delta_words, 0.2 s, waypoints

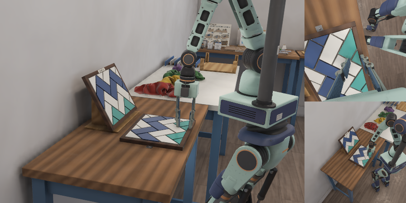R 160 513 1425, 0 100 0, 96 0 -27, 40. Base. Camera 554, 1 29 96, 100 -4 0

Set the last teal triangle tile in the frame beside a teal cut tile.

R left 10 up 30 near 10 tipaway 0 open 40 B499500500
